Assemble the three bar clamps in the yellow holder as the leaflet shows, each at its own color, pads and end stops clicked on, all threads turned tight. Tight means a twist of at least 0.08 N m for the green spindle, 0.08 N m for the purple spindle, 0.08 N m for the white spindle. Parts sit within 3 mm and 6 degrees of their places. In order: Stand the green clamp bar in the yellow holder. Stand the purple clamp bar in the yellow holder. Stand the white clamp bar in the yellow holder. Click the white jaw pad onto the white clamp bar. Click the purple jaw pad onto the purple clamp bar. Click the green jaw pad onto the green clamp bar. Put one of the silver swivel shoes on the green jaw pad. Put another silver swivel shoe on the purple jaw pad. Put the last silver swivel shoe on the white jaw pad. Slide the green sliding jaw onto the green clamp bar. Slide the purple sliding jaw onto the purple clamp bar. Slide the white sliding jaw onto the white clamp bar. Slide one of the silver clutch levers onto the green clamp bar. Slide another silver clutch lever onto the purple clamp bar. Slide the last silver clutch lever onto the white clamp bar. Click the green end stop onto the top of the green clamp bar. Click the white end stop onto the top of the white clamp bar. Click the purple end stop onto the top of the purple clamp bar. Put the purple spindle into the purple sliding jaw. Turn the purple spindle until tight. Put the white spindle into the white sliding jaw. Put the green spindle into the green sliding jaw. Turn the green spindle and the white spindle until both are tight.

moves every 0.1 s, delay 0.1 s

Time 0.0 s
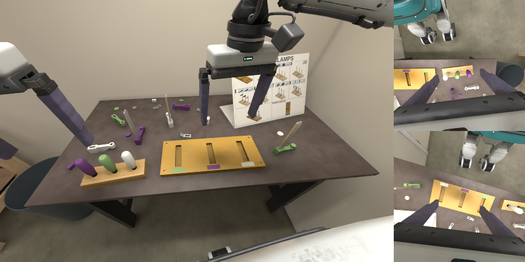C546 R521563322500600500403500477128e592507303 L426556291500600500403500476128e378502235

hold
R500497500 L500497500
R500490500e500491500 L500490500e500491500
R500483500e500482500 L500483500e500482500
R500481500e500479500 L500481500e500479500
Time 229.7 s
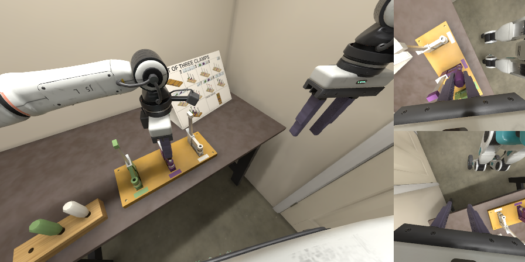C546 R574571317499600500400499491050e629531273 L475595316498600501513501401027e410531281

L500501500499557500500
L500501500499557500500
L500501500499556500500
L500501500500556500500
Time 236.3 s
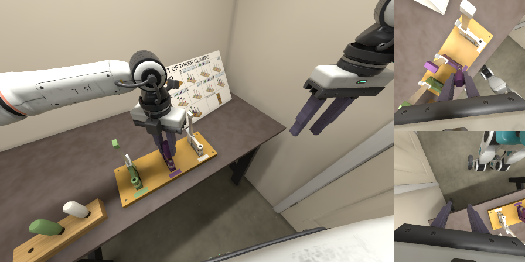C546 R574571317499600500400499491050e629531273 L475596316499600500594501467027e409530281

L500501500500556499500
L500501500500557500500
L500501500500557500500
L500501500499556500500
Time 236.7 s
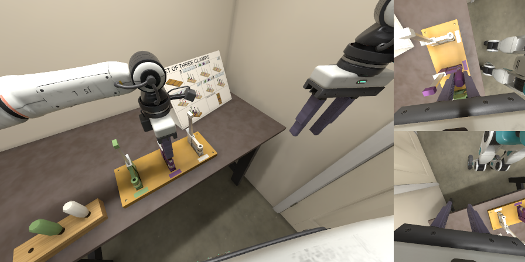C546 R574571317499600500400499491050e629531273 L475596316500600501535501406027e409532281

L500501500499556500500
L501501500499556500500
L501501500499556500500
L500501499499557500500
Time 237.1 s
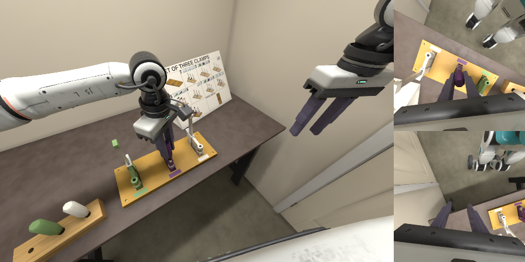C546 R574571317499600500400499491050e629531273 L475596317499600501462500408027e409533281

L500501499499557499500e498499499
L500501499499556500500
L500501500499556500500
L500501500499557500500
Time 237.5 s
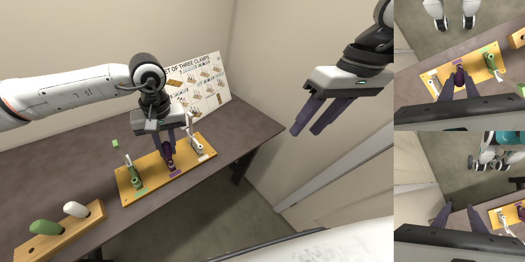C546 R574571317499600500400499491050e629531273 L475596316500600501402500480027e409533281

L500501500499556500500
L500501500500554500500
L500501500500543500500
L500501500500530500512
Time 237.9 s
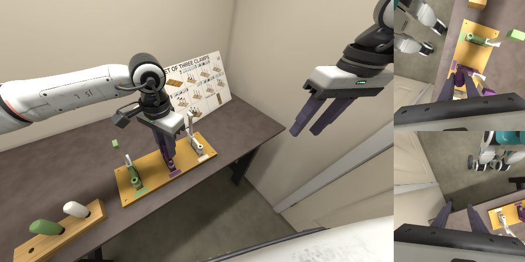C546 R574571317499600500400499491050e629531273 L475597316500600501419500559027e409534281

L500501500500516500500
hold
hold
hold
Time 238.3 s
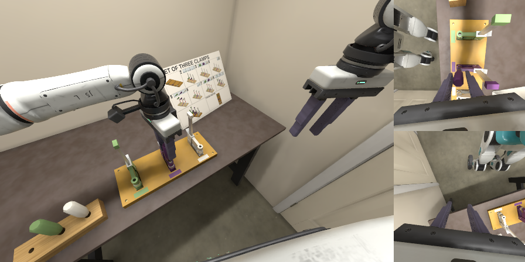C546 R574571317499600500400499491050e629531273 L475597316500600501433500574039e409535281

hold
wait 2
L500500500500484500500
L500500500500466500500
L500500500500454500500
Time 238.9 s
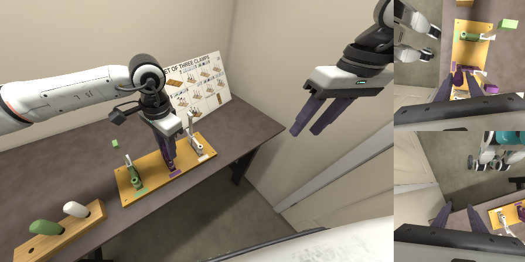C546 R574571317499600500400499491050e629531273 L475597316500600501421500561039e409535281

L500500500500447500500
L500500500500444500500
L500500500500444500500
L500500500500444499500
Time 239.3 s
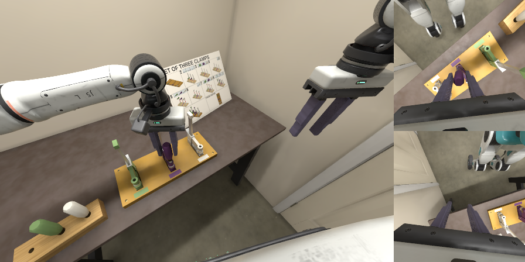C546 R574571317500600500400500491050e629531273 L475597316500600501400500495039e409535281

L500500499500443499500e498497499
L500500499500443500500
L501500500500444500500
L501500500500444499500
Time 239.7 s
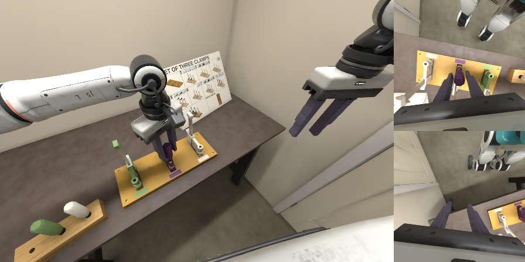C546 R574572317500600500400500491050e630531273 L475597316500600500439500421039e409534281

L500499500500444499500
L500499500500444500500
L500500501500443500500e501495500
L500500501500443500500
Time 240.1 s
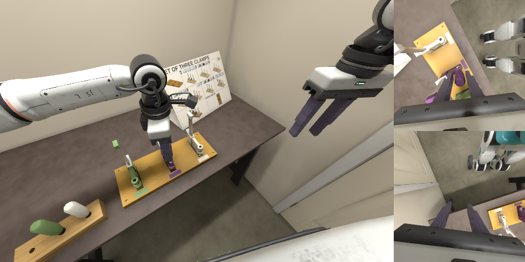C546 R574572317500600500400500491050e630531273 L475597316500600500531500405039e409533281

L500500500500444500500
L500500499500444500500
L500500500501444500500
L500500500501443500500
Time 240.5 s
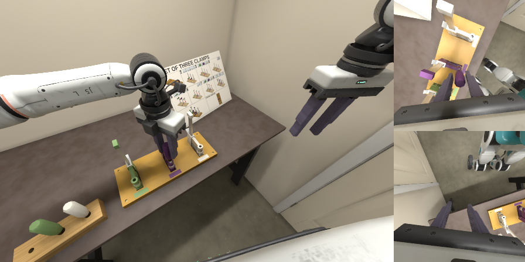C546 R574571317499600500400500492050e629531273 L475597316500600500588500453039e409531281

L500500500500443500500
L500500501500444500500
L500500501500444500500
L500500500500444499500
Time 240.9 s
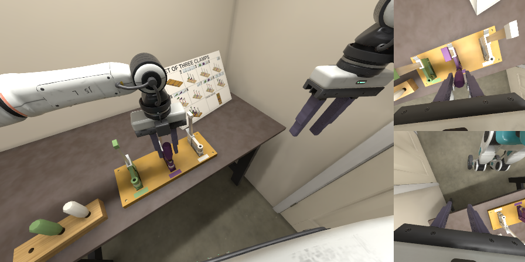C546 R574571317500600500400500491050e629531273 L475597316500600500588500547039e409530280

L500500500500444499500e499495499
L500500500500443500500
L500500500500445500500
L500500500500457500500
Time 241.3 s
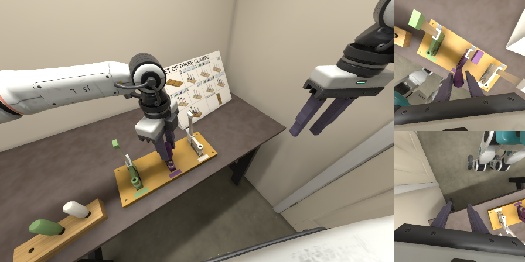C546 R574571317500600500400500491050e629531273 L475597316500600500521499598039e409529280

L500500500500471500461
L500500500500485500500
L500500500
hold
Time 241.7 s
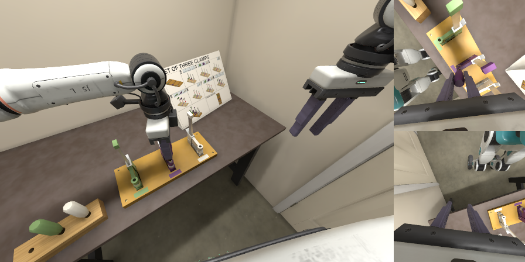C546 R574571317499600500400499491050e629531273 L475597316500600501484499599028e409528280

hold
hold
L500501500500516500500
L500501500500534500500
L500501500500546500500
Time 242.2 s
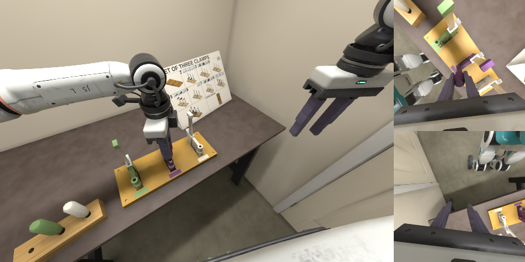C546 R574571317499600500400499491050e629531273 L475597316500600501501499600027e409528280

L500501500500552500500
L500501500500555500500
L499501501500556500500
L500501501500557500500
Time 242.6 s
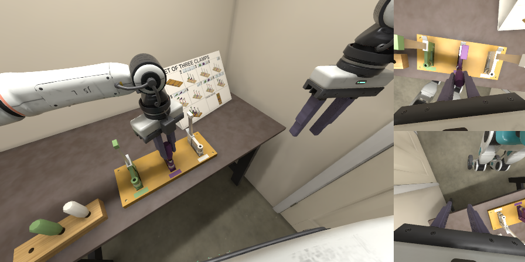C546 R574571317499600500400499491050e629531273 L475597316500600500573500569027e409530280

L500501500500557500500
L500501500500556500500
L500501500500556500500
L500501500500556499500
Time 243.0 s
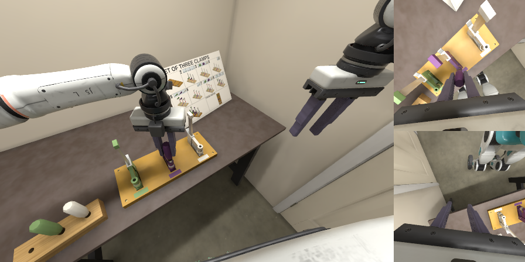C546 R574571317499600500400499491050e629531273 L475597316499600500600501499027e409531281

L500501500500557499500
L500501500500557500500
L500501500499556500500
L500501500499556500500
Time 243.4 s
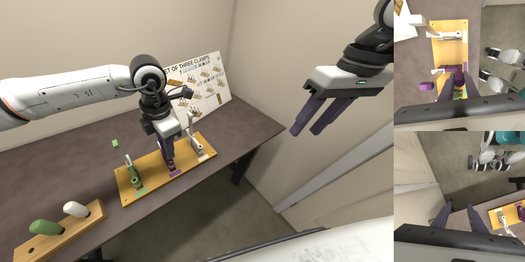C546 R574571317499600500400499491050e629531273 L475597316499600501555501417027e409533281

L501501500499556499500e500500500
L501501500499557499500
L501501499499557500500
L500501499499556500500
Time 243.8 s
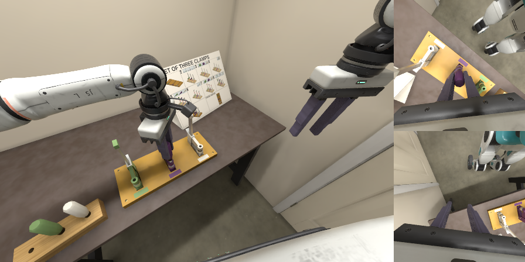C546 R574571317500600500400500491050e629531273 L475597316499600501483501401027e409533281

L500501500499556499500
L500501500499556499500
L500501499499556500500
L500501499499557500500
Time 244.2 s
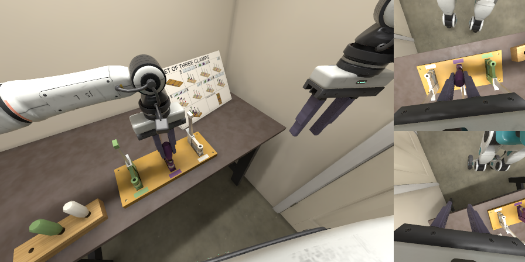C546 R574571317499600500400499491050e629531273 L475597316500600501409500459027e409534281

L501501500499557500500
L500501500499556500500
L500501500499554500500
L500501499500543500500
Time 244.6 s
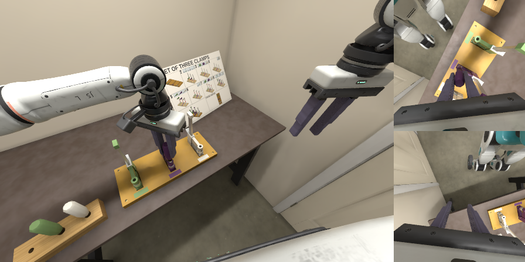C546 R574571317499600500400499491050e629531273 L475597316500600501410500543027e409535281

L500501500500530500512
L500501500499516500500
hold
hold
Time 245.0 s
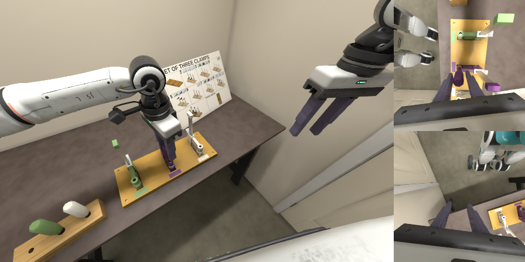C546 R574571317499600500400499491050e629531273 L475598316500600500432500574039e409536281

hold
hold
L500500500500483500500
L500500500500466500500
L500500500500455500500
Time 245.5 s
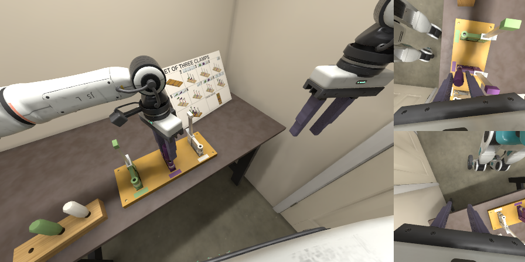C546 R574571317500600500400499491050e629531273 L475598316500600500420500560039e409536281

L500500500500447500500e500496500
L500500500500444500500
L500500500500444500500
L500500500500444500500
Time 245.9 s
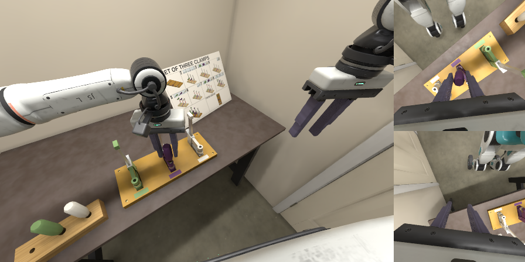C546 R574572317499600500400499491050e629531273 L475599316500600500400500495039e409535281

L501499500500443500500
L501500499500443500500
L500500499500444500500
L500500500500444499500e499495499
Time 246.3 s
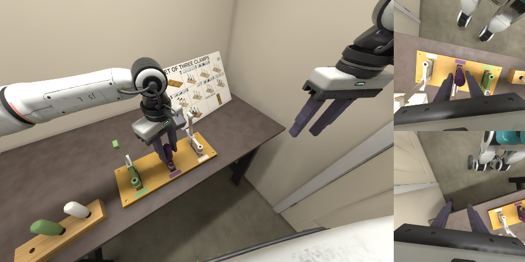C546 R574572317499600500400499491050e629531273 L475599316500600500449500414039e409535281

L500500500500443499500
L500500500500443500500
L500499500500444500500
L500500500500444500500
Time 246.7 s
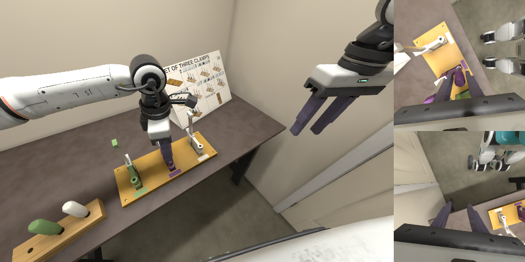C546 R574571317500600500400500491050e629530273 L475597316500600500522500403039e409532280

L500500500500444500500
L500500500500444500500
L500500500500444500500
L500500501500443500500
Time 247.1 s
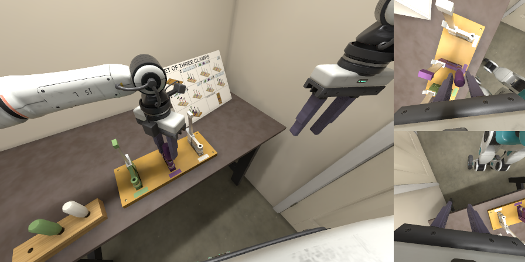C546 R574571317500600500400500491050e629530273 L475597316500600500589500454039e409531280

L500500501501443500500
L500500500500444500500
L500500500500444500500
L500500500500444500500
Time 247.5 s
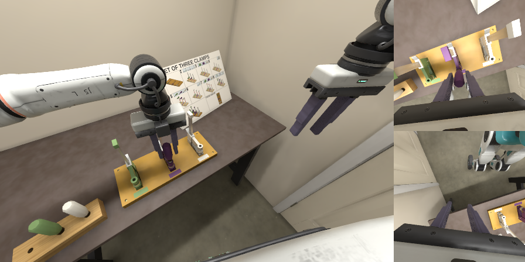C546 R574571317500600500400500491050e629530273 L475597316500600500593500538039e409530280

L500500500500444500500
L500500500500443500500
L500500500500446500500
L500500500500457500500
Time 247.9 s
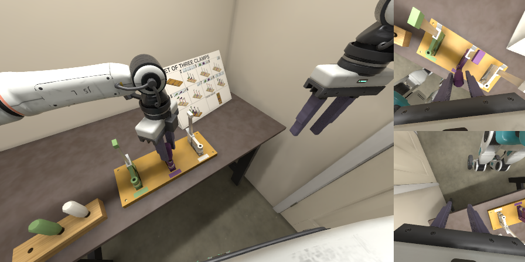C546 R574571317500600500400500491050e629530273 L475597316500600500521500598039e409529280

L500500500500470500461
L500500500500485500500
L500500500500496500500
hold
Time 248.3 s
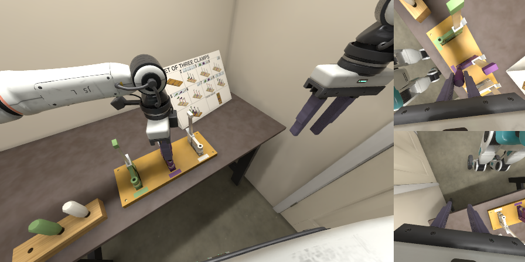C546 R574571317499600500400499491050e629530273 L475597316500600500483500599027e409529280

hold
hold
L500501500500516500500
L500501500500534500500
L500501500499546500500
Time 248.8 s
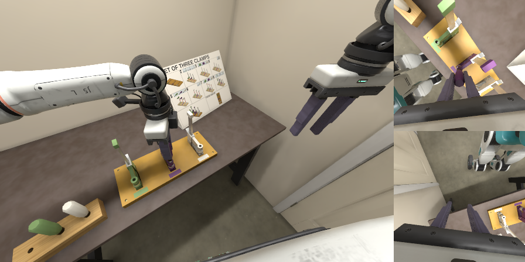C546 R574571317499600500400499491050e629530273 L475597316500600501501499600027e409529280

L500501500499552500500
L500501500500555500500
L500501500500556500500
L500501500500557500500e500499500
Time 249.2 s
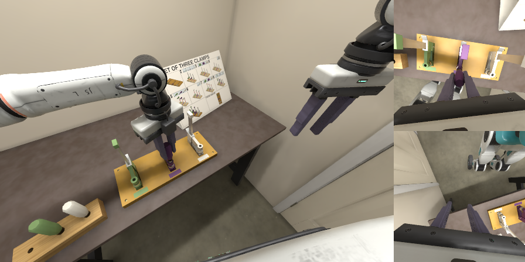C546 R574571317499600500400499491050e629530273 L475597316500600500572500569027e409530281

L500501500500557500500
L499501500500556499500
L499501500499556499500
L500501500499556500500
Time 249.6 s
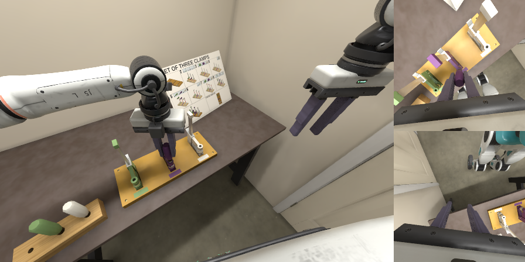C546 R574571317499600500400499491050e629530273 L475598316500600501600500500027e409531280

L500501500500556500500
L500501500500557500500
L500501500499557500500
L500501500499556500500
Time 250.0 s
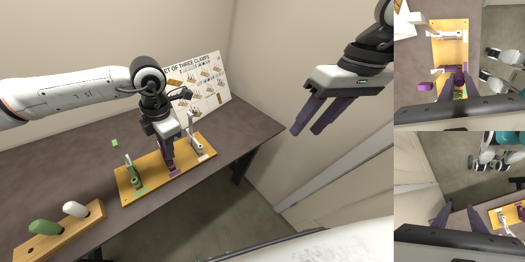C546 R574571317500600500400500491050e629530273 L475598316499600501556501417027e409532280

L500501500499556499500
L500501500499557499500
L501501500499557500500
L501502500499556500500
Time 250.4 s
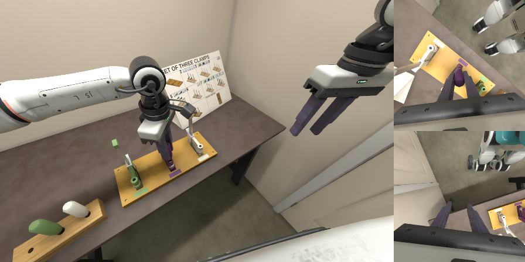C546 R574571317499600500400499491050e629530273 L474598316500600501483501401027e408534280

L501502500499556500500
L501501500499556499500
L500501500499556499500
L500502500499556500500
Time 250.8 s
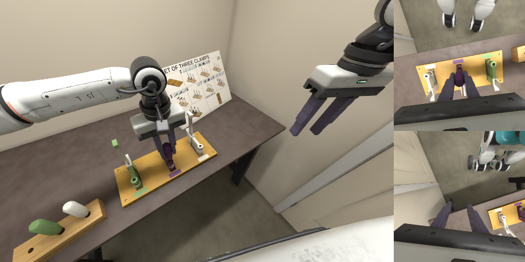C546 R574571317499600500400499491050e629530273 L475598317500600501409500458027e409534281

L501502500499557500500
L501502500499557500500e500499500
L500502500499554500500
L500501500499543500500
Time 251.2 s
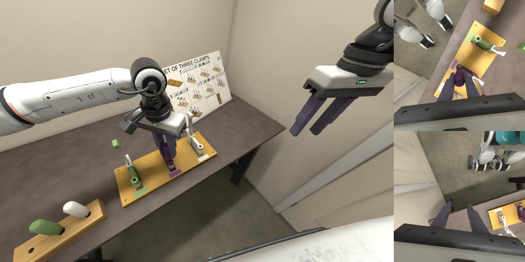C546 R574571317499600500400499491050e629531273 L475599317500600501409500542027e409535281

L500501500499529500512
L500501500500515500500
L500501500500505500500
hold
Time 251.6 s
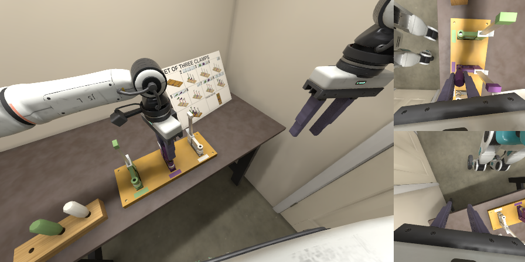C546 R574572317499600500400499491050e629531273 L475599316500600501431499572027e409535281

L500500500
hold
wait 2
L500500500500483500500
L500500500500466500500
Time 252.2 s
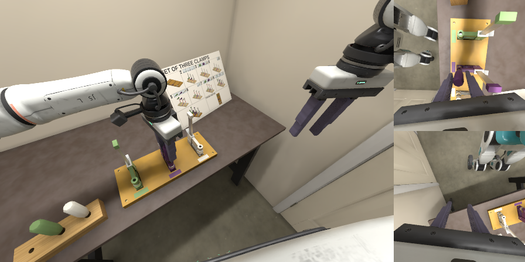C546 R574571317499600500400499492050e629531273 L475599316500600500429500570039e409536281

L500500500500455500500
L500500500500447500500
L500500500500444500500
L500500500500444500500
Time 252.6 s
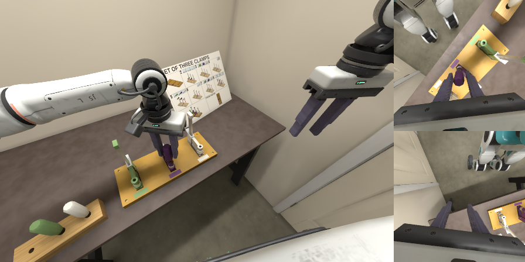C546 R574571317499600500400499491050e629531273 L475599316500600500401500515039e409535281

L500500499500444499500
L500500499500444499500
L500500500500444500500
L501500500500444500500e501494500
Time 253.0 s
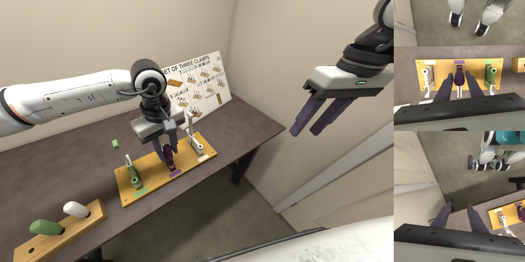C546 R574571317500600500400500491050e629531273 L475599316500600500424500435039e409535281

L501500500500443500500
L500500500500443500500
L500500500500444499500
L500500500500444499500
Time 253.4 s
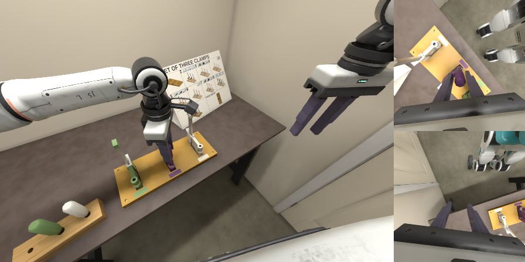C546 R574571317500600500400500492050e629530273 L475598316500600500512500401039e409533281

L500500500500444500500
L500500500500444500500
L500500500500444500500
L500500500500444500500
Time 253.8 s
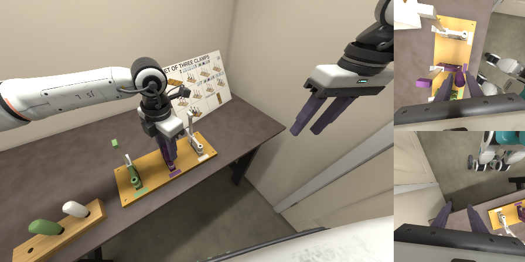C546 R574571317499600500400499491050e629530273 L475598316500600500583500444039e409532281

L500500500500444500500
L500500500500444500500
L500500500500443500500
L500500500500443500500
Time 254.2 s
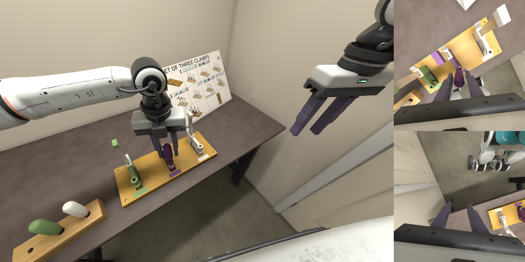C546 R574571317500600500400500491050e629530273 L475598316500600500596500527039e409532281

L499500500500444500500
L499500500500444500500
L500500500500444500500
L500500500500446500500
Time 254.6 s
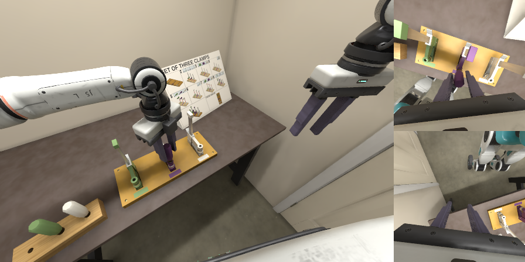C546 R574571317500600500400500491050e629530273 L475598316500600500551500586039e409531280

L500500500500457500500
L500500500500470500461
L500500500500485500500
L500500500500496500500
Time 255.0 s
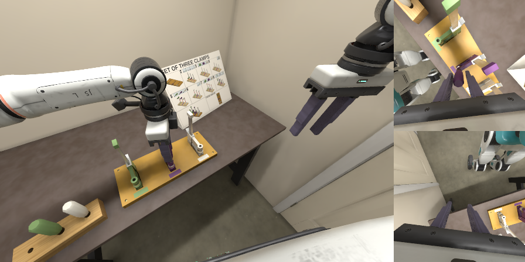C546 R574571317500600500400499491050e629530273 L475598316500600500485500599039e409530280

hold
hold
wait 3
L500500500500516500500
L500500500500534500500
